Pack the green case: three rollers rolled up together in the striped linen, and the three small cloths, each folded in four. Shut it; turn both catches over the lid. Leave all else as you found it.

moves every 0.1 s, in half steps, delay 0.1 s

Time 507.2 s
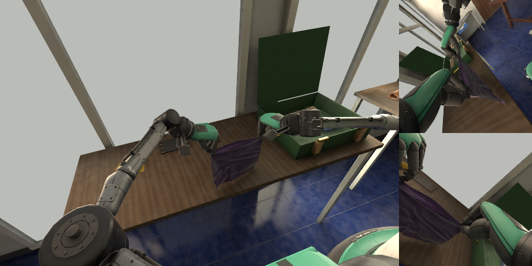C539 R549616383489596526462472588000t516543624i522551626m503547624r487547621l472549609e650585351 L501615368509598518406515468000t513456624i523451625m503448627r488453621l472451609e454572273

R518468453 L513470452
R518484453e511490497 L513484450
R519498451e514496496 L515498446
R518510448498500499500e509500496 L516506447
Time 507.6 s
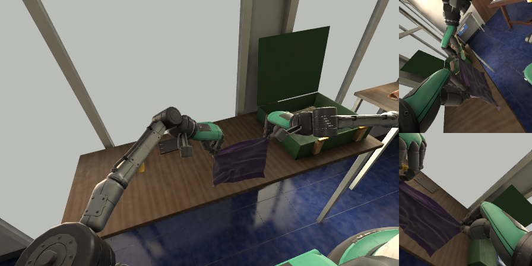C539 R552611375489596526462472588000t516543624i522551626m503547624r487547621l472549609e652584351 L504610360509598519406514468000t513456624i523451625m503448627r488453621l472451609e452571267

R517516450 L514514451
R516518461 L511518460
R510524474 L507524472
R507530483 L504528481
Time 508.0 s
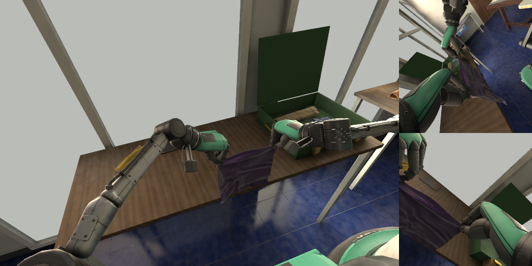C539 R555613366489596526462472588000t516543624i522551626m503547624r487547621l472549609e653585350 L507612351509598519406514468000t513456624i523451625m503449627r488453621l472451609e450571259

R505530487 L502530485
R506530490 L502530488
R505526491 L502528489e500500496
R503526495 L501524494
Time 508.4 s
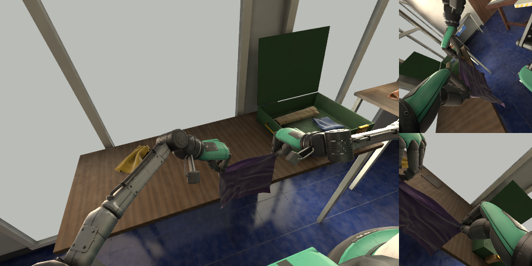C539 R556619363489596525462472588000t516543624i522551626m503547624r487547621l472549609e654588350 L508618348509598518406515468000t513456624i523451625m503449627r488453621l472451609e450573257

R504524498 L499522497
R503524499 L498524499
R502520501 L498520499
R500518500 L498518499
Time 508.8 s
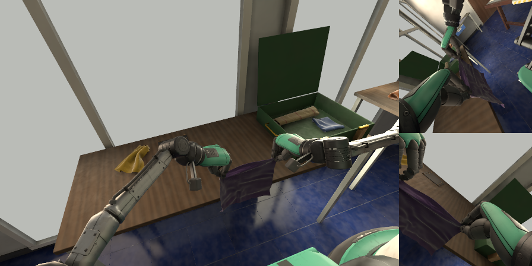C539 R556624362489596525462472588000t516543624i522551626m503547624r487547621l472549609e655590349 L508623347509598518406515468000t513456624i523451625m503449627r488453621l472451609e450574256

R502516501 L498516499
R503512499 L498512499
L498506499
hold
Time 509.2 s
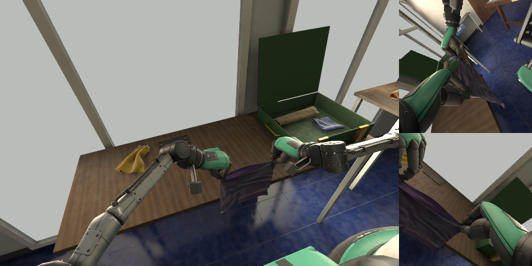C539 R556627362489596525462472588000t516543624i522551626m503547624r487547621l472549609e655591348 L508626347509598518406515468000t513456624i523451625m503449627r488453621l472451609e450575257

hold
hold
hold
hold
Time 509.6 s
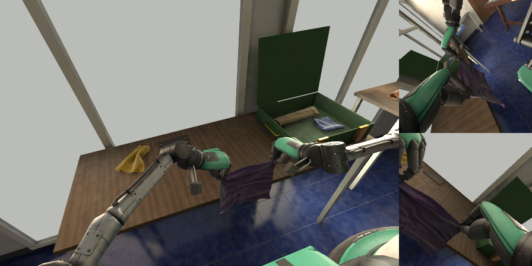C539 R556627362489596525462472588000t516543624i522551626m503547624r487547621l472549609e655591348 L508626347509598518406515468000t513456624i523451625m503449627r488453621l472451609e450575257

hold
hold
hold
hold
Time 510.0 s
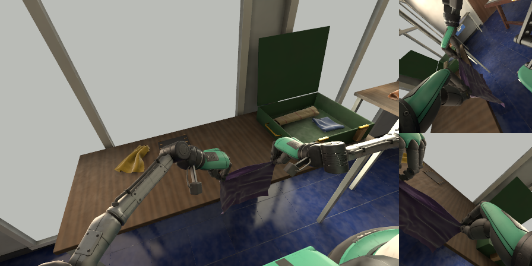C539 R556627362489596525462472588000t516543624i522551626m503547624r487547621l472549609e655591348 L508626347509598518406515468000t513456624i523451625m503449627r488453621l472451609e450575257

hold
hold
hold
hold
